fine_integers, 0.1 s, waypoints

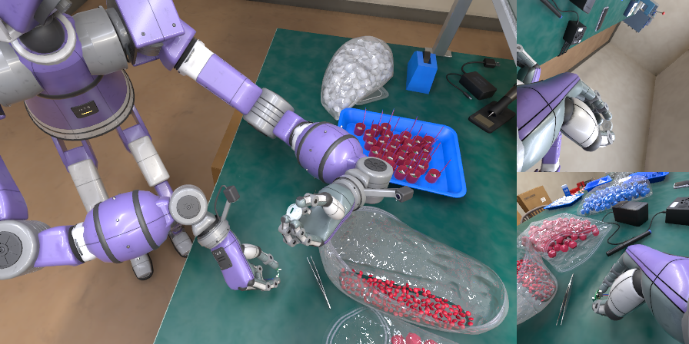R 583 195 794, 27 69 -67, 89 -45 -11, 5, tips 15 33 124, 15 63 125, 6 44 65, -10 42 57. L 598 214 1029, -12 -65 75, -35 73 58, 17, tips 16 -29 124, 24 -59 125, 6 -61 125, -10 -43 56. Camera 777 36 1453, -51 32 -80, 52 85 1
58290,19535,79398,-21470,-12441,-8589,524,1506,3308,12404,1525,6288,12492,628,4377,6500,-1004,4157,5727,59773,21353,102880,6824,-2428,3062,1663,1558,-2872,12396,2403,-5939,12513,621,-6131,12474,-994,-4345,5579

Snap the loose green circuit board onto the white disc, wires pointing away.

58856,17560,86291,-21564,-16052,-8620,0,1634,4321,12111,1637,5404,12227,630,4478,6316,-1004,4275,5585,60133,20035,102335,6913,-2568,3937,245,1677,-4423,12001,2286,-5367,12325,557,-5213,12062,-993,-4353,5581
